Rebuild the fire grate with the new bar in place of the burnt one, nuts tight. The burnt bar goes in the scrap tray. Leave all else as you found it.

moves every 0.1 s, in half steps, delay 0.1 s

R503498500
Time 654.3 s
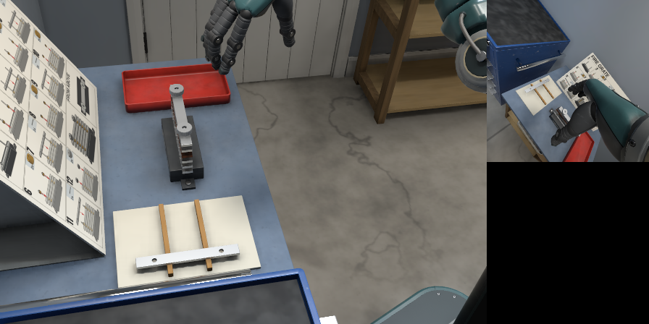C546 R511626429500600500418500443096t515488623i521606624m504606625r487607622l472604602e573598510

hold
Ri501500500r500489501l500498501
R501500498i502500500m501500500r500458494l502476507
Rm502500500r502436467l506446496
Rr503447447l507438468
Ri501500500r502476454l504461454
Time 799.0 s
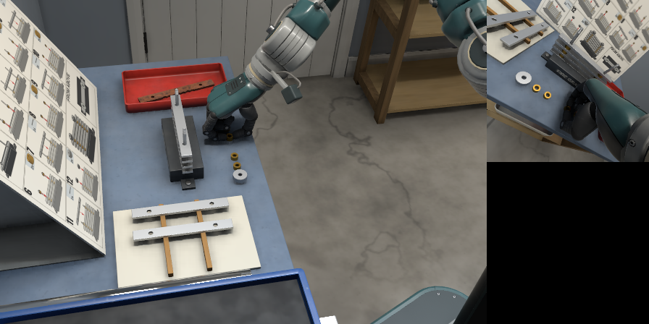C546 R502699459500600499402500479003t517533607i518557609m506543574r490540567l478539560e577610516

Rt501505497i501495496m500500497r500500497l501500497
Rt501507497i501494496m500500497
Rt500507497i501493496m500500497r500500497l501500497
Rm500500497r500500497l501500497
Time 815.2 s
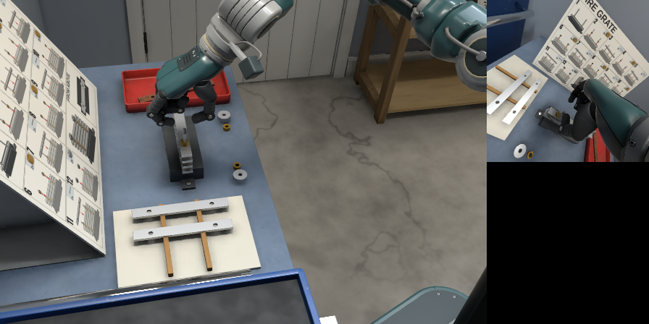C546 R483665432499600499402499479015t517526606i517568608m507544574r490540566l478539559e550636505

R503496477503500500500
hold
hold
hold
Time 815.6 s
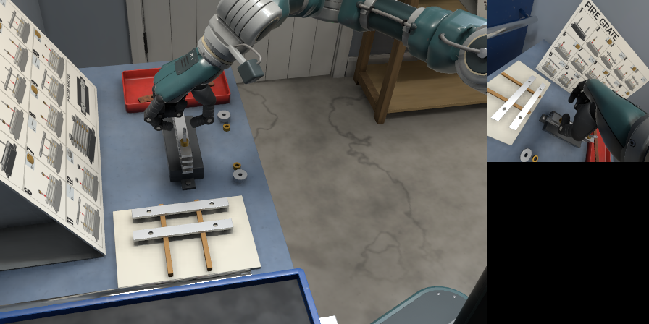C546 R483664428500600500402500479015t517526606i517568608m507544574r490540566l478539559e546643502

hold
hold
R503498500t501499502i500501503m500499502
Rt501493510i500510511m499501514
Rt501479517i501524517m498514535
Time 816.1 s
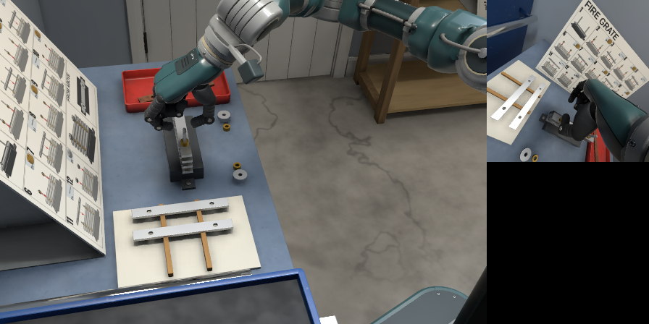C546 R483664429500600500402500479017t518524609i517570612m506543577r490540566l478539559e546642502

Rt499468515i503533512m499545547
Rt500469507i505524505m501554536
Rt498481500i506511500m502543516
Ri504505499m501527502
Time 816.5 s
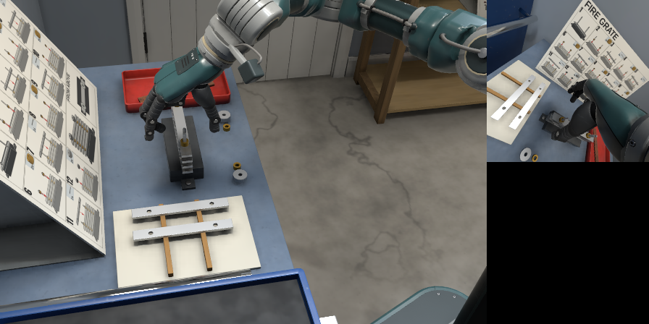C546 R483664429500600500402500479093t517490624i522603625m506594625r490540566l478539559e546642502

Rt498497499
Rt499499500m500507500
hold
R502496494500496500500i500501500
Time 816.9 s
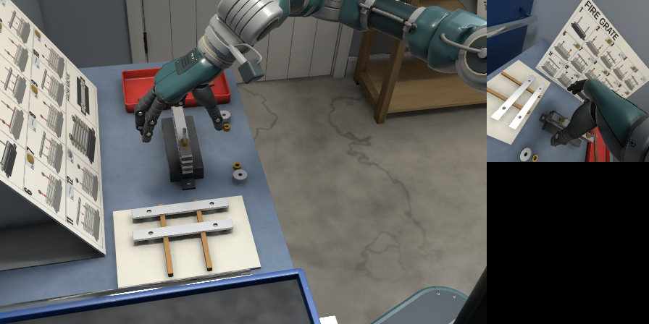C546 R483664429500600500402500479096t515487623i524605624m506606625r490540566l478539559e546642502

R503494480500480500500
R504492465500464500500t500503501i500492501m500496500
R504492458499448502500t500508501i500485501m500491500
R504496458497438500500t500511501i500485501m500488500
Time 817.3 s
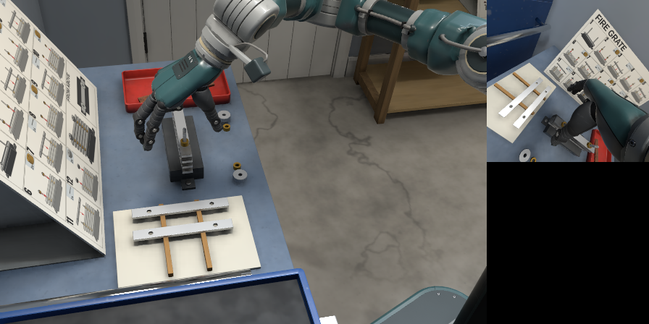C546 R483663423500600501410500456094t515491624i524598625m506603625r490540566l478539559e544646500

R503498462497436500500t500511500i500487500m500488500
R502498464499436502500t500512500i500487500m500488500
R504500465500434500500t500512500i500488500m500488500
R505502464500434500500t500514500i500488500m500488500
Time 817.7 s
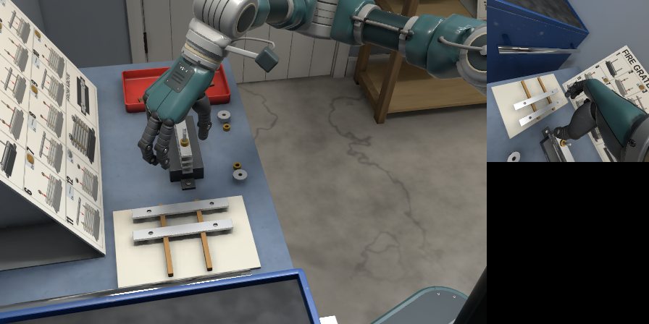C546 R483663415499600500440500420063t515506624i524581625m506587625r490540566l478539559e541651494

R505506466499436502500t500512500i500488500m500488500
R505510466499436502500t500511500i500490500m500488500
R505516464500436500500t500510500i500495500m500488500
R505526461500436500500t500509500i500497500m500495500
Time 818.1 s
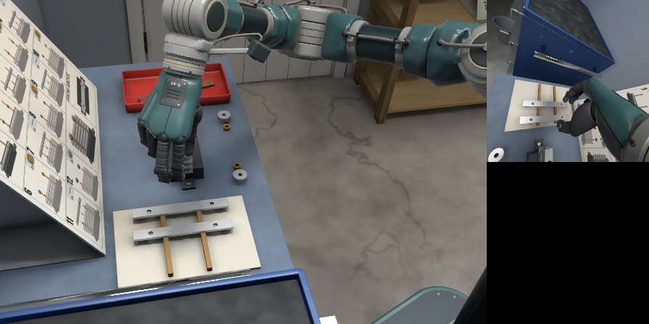C546 R484665408499600499482499402036t515520624i524569625m506572625r490540566l478539559e534657484

R506548459500440500500t500503500i500499500m500496500
R506568462499448502500t500503500m500498500
R505578474499466502500i500498500m500497500r500500499
R504576485500484500500t500507498i500496499m500496499r500500498l501500499
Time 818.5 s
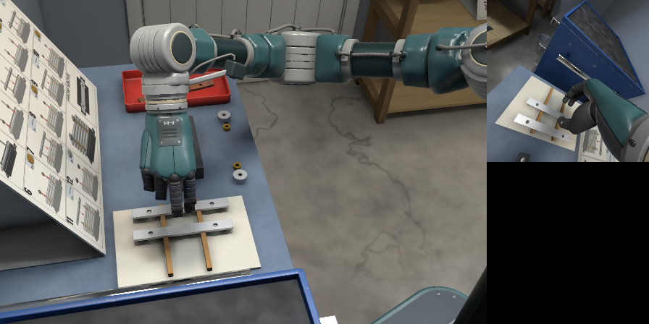C546 R484678401499600499518499402028t515524624i524568625m506568625r490540566l478539559e531663474

R504558495t500502500i500499500m500499500r500501500l500500501
R503534500i500502500m500501500r500500501
R503512500t500498501l500500501
hold
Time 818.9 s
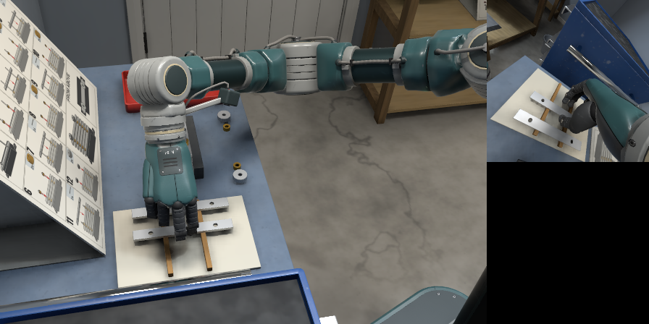C546 R484686400499600499520499402026t515527624i524567625m506568625r490540566l478539560e533666475

Rt500499500
hold
R503502500
R503510500
R503518500
R503520500
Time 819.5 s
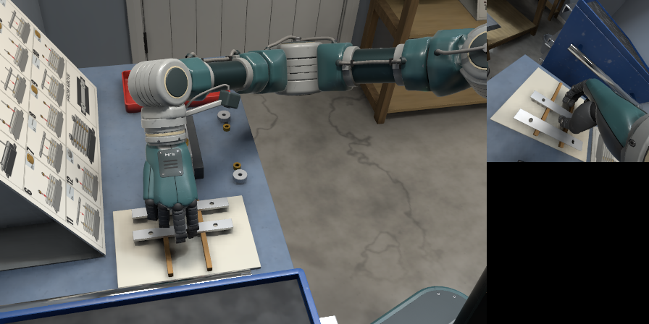C546 R484688400499600499520499402027t515526624i524568625m506568625r490540566l479539560e533667475

R503516500
R503508500
hold
Rt500501500
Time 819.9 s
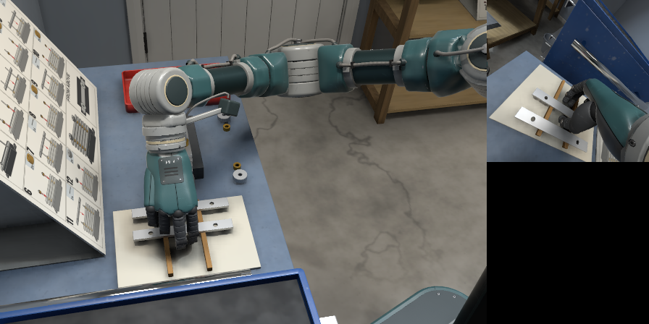C546 R484691400499600499520499402027t515526624i524568625m506568625r490540566l479539560e534668475

Rt500505500i500496500m500495500
hold
Rt500505500i500496500
Rt500504500i500496500m500495500
Rt500504500i500496500m500495500
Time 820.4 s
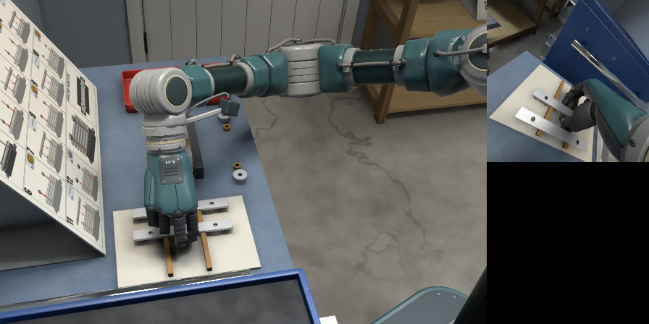C546 R484691400499600499520499402018t515530624i524564625m506563625r490540566l479539560e534668475

Rt500499500i500496500m500495500
Ri500495500m500501500
Rt500507498i500498499m500498498r500500499
Rt501515496i499497499m500496498r500500497l500500498
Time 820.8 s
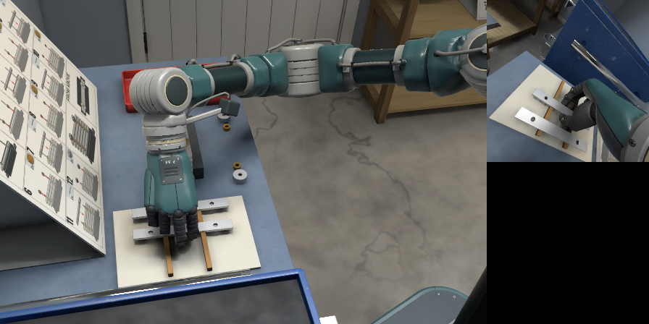C546 R484691400499600499520499402016t515529625i524560626m506561626r490540566l479539560e534668475

Rt502521493i499495497m500491496l501500497
Rt502518494i499493498r500500497
Ri499492497m499491496r500500497l501501497
Rt501516495r500500497
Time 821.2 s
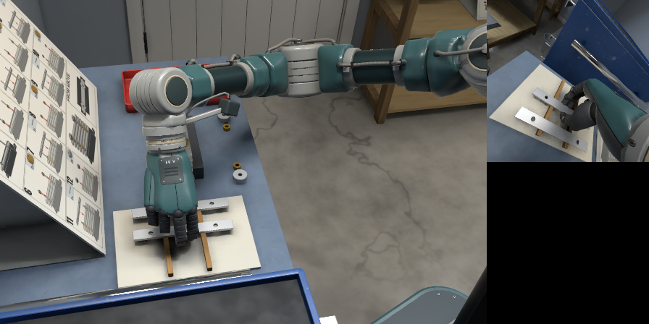C546 R484691400499600499520499402013t515533624i524561625m507561625r490540563l479539557e534668475

Rr500500497l500500498
Rr500500497l500500498
hold
Rr500501497l500501498
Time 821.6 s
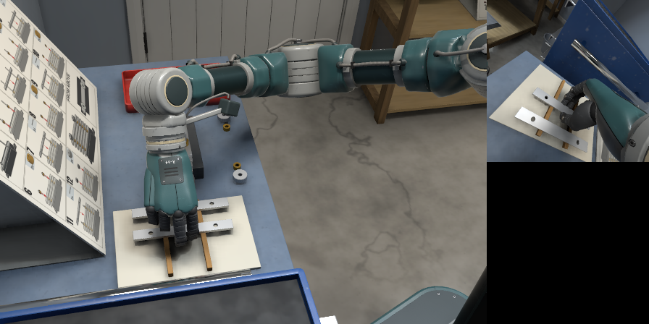C546 R484691400499600499520499402013t515533624i524561625m506561625r490540559l479540553e534668475

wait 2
Rr500501499l500501498
hold
R502498501
Rr499501499
hold
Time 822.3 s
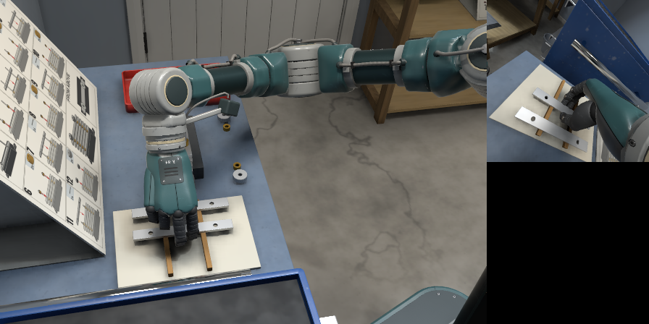C546 R484691400499600499520499402013t515533624i524561625m506561625r490542556l478542551e534668475

R503492500
R503466500
R503434500
R504408505499504502500
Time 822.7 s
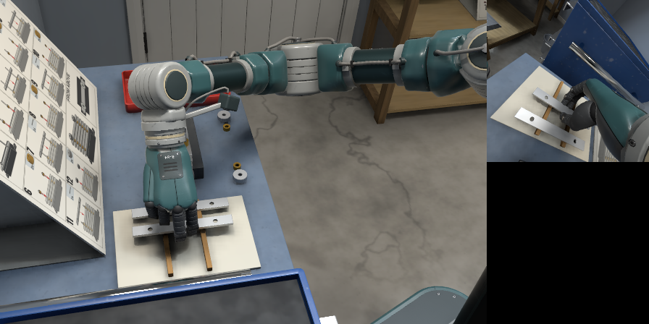C546 R484685400499600499520499402013t515533624i524561625m506561625r490542556l478542551e533666475

R502398517500512500500
R498402539500526500500
R497420558500542500500
R496448568500556500500
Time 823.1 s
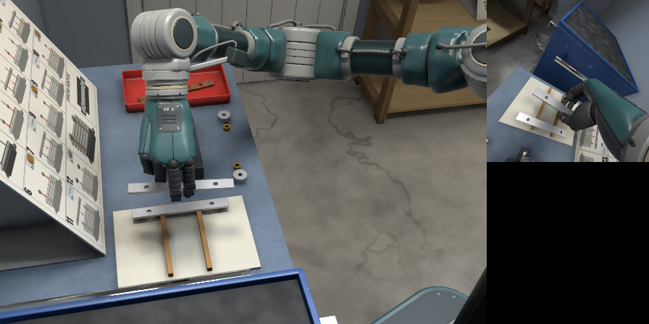C546 R484666408499600499502499400013t515533624i524561625m506561625r490542556l478542551e532658480

R499472567500564500500
R499488564500568500500
R498494559500568500500
R499496554500564500500
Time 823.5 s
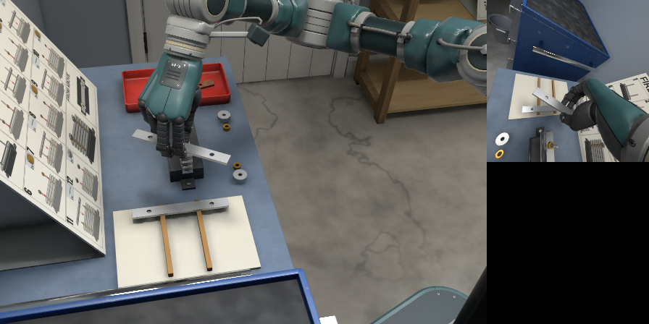C546 R483662421499600499456498410013t515533624i524561625m506561625r490542556l478542551e543650497

R497496550500560500500e560388570
R497494550500560500500e565346557
R498494556500564500500e564354538
R499496564500566500500e559386522
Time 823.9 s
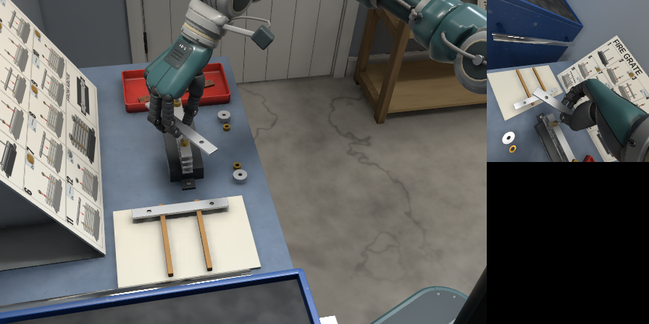C546 R482662432499600499421499438013t515533624i524561625m506561625r490542556l478542551e556623509

R497498570500566500500e550414510
R496504568500558500500
R498514559500544500500
R499518537500526500500
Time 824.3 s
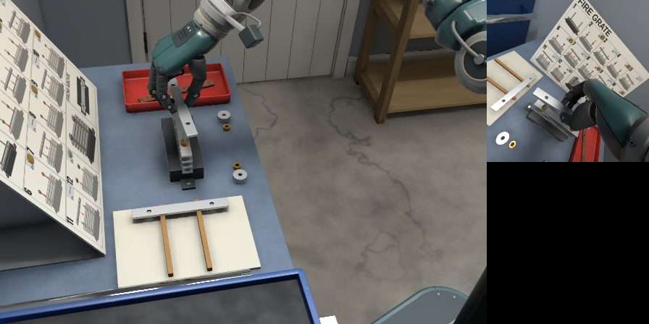C546 R481664446500600499403500475013t515533624i524561625m506561625r490542556l478542551e564609510

R502520514
R503512502
R503504500
hold
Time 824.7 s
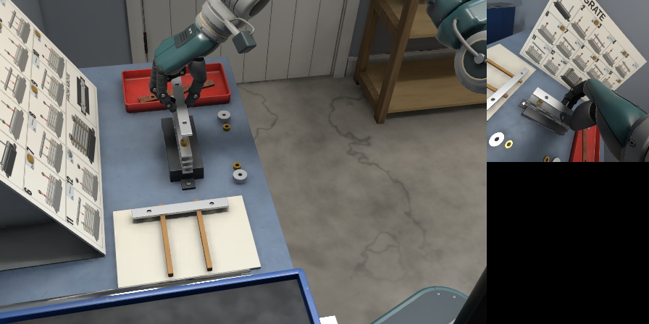C546 R481667448500600499402500479013t515533624i524561625m506561625r490542556l478542551e565608511

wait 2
R502500497
R500504497503498500500
R501506498
R501508498
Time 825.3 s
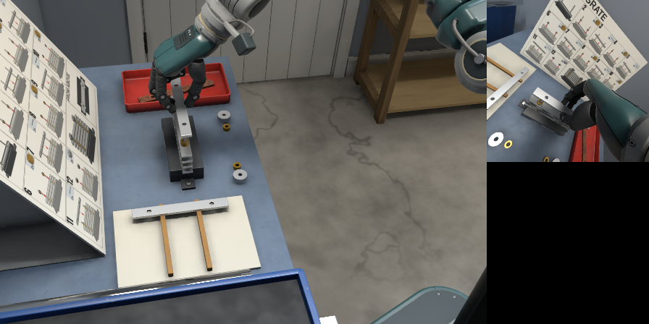C546 R480668448500600500402500478013t515533624i524561625m506561625r490542556l478542551e564609510

R504510498
R504510498
R503510500
R503508500
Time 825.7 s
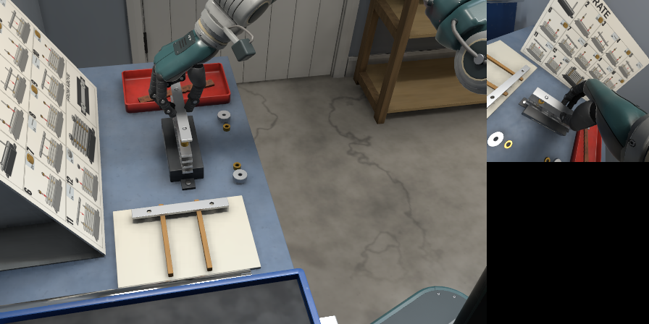C546 R480670448500600500402500478013t515533624i524561625m506561625r490542556l478542551e564610510

R503506500
R502502501
R503500500
hold
R504502498
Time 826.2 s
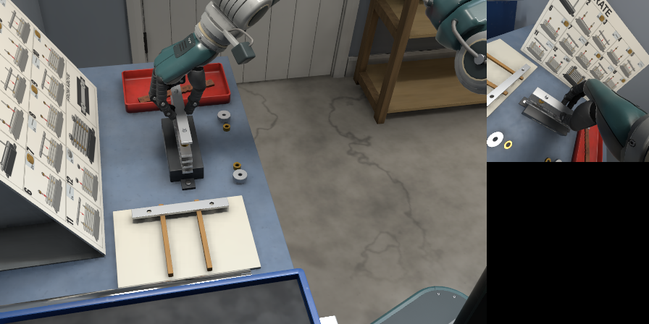C546 R480671448500600500402500478013t515533624i524561625m506561625r490542556l478542551e564610510

hold
R502502497
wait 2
R503498500
R503502500
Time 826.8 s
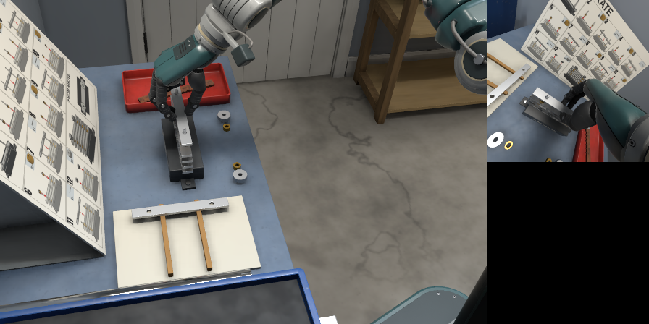C546 R480672448500600500402500478013t515533624i524561625m506561625r490542556l478542551e563610510

R503506500
R503510500
R503510500
R503510500
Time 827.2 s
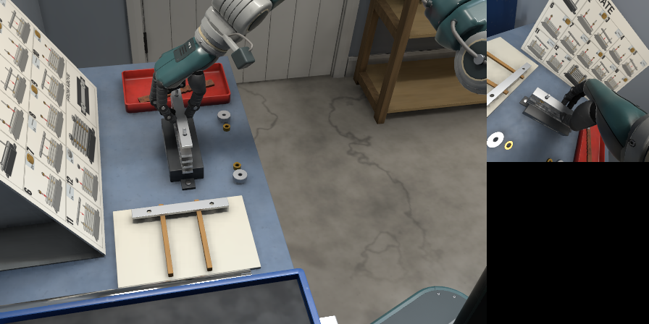C546 R481674448500600500402500478013t515533624i524561625m506561625r490542556l478542551e563610510

R503506500
R503502500t502512497i499495499m500494498r500501500
Rt500503499i500498499m500498499r500501500
Rt500499500i500501500m500501500r500499500
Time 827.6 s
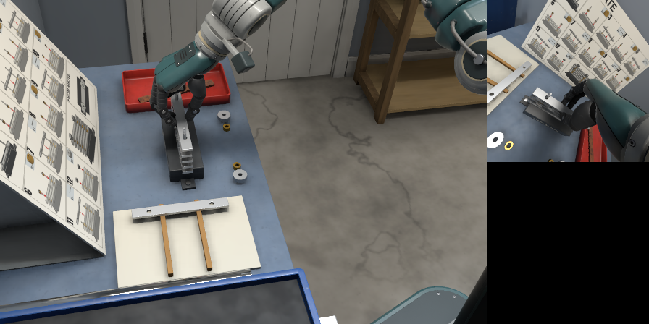C546 R481675448500600500402500478013t515532624i524561625m506561625r490543556l478542551e563611510

Rt500499500i500501500m500501500r500499500
Rt500499500i500502500m500502500
Rt500498500i500503500m500503500
Rt500495500i500505500m500505500r500500502l500499501
Rr500500504l500498504
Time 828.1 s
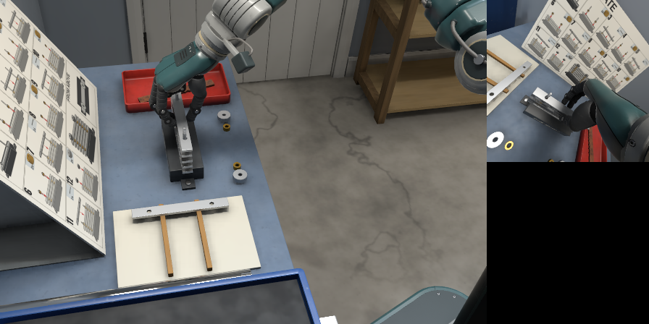C546 R481675448500600500402500478019t515530624i524564625m506564625r490542556l478542551e563611510

R501500498m500503500r500499503l500499503
Rr500499506l501499505
Rr500499505
R503498500l500500503
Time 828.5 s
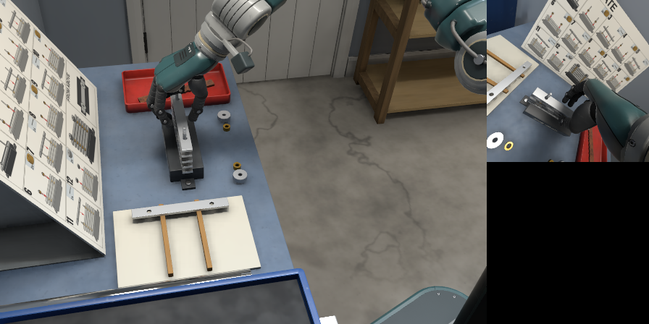C546 R480675448500600500402500478027t515526624i524567625m506568625r490541562l478540555e563611510

Rr500500502l500500502
Rr500500502l500500502
hold
R503494500
R503480500
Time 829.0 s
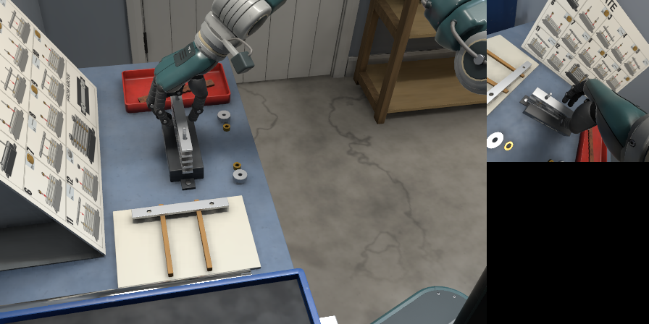C546 R480675448500600500402500478027t515526624i524567625m506568625r490540566l478540559e563611510

R504462498l501499501
R504452498
R504452501
R514466511
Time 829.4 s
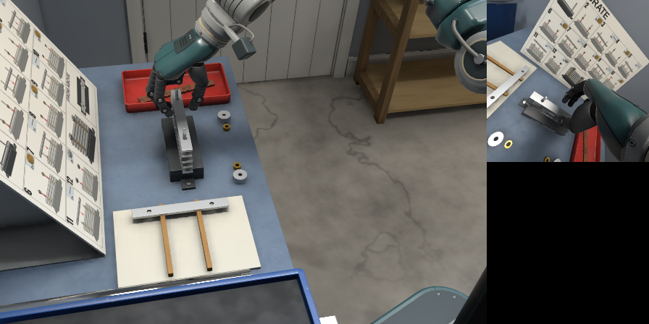C546 R481667448500600500402500478027t515526624i524567625m506568625r490540566l479539560e565609510

R523480520
R527490523
R524494518
R516498509
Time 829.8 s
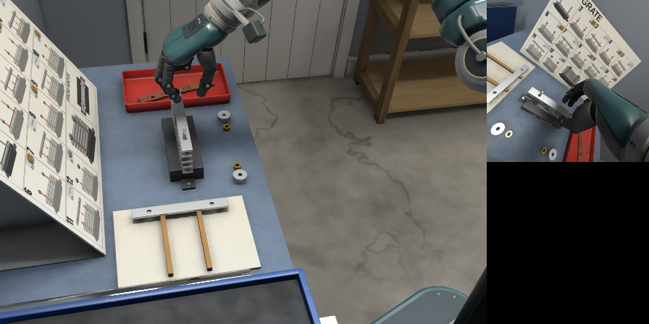C546 R485664452500600500402500478027t515526624i524567625m506568625r490540566l479539560e571604512

hold
hold
hold
hold
hold
